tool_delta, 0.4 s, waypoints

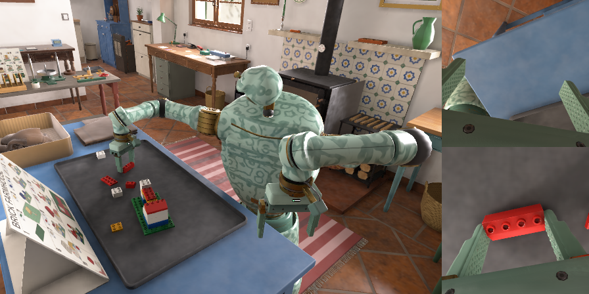R -366 639 1039, -1 100 0, -40 0 -92, 62. L 172 481 516, -1 100 -1, -100 -1 -9, 110. Base. Camera 664, 2 46 89, 100 -4 0

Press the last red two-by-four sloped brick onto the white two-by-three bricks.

R515510480500500501490 L500501500500500500500 B500499500
